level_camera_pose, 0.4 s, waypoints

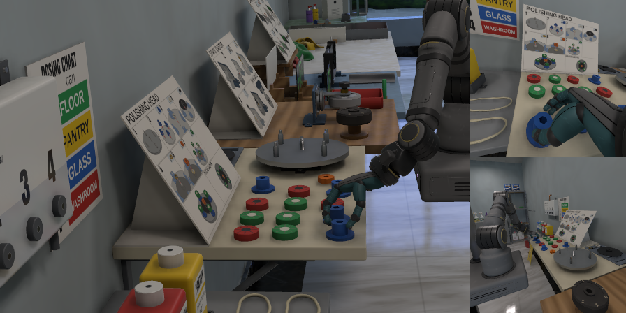R 170 550 1430, -38 82 -43, -75 0 67, 37, tips 13 16 104, 18 65 105, 4 68 105. Base. Camera 581, -2 27 96, 100 6 0
R542638607462582457425500567037t500500500i500500500m500500500 B500500500

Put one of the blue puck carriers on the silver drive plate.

R542638607462582457426500567045t500493501i500503500m500502500
